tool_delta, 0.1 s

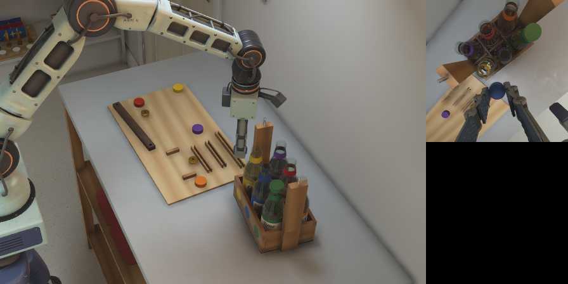R 96 1078 1156, 0 100 0, -9 0 -100, 32. Base. Camera 1309, 2 68 73, 100 -3 0

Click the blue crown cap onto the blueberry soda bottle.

R540522491500500500469 B500500500
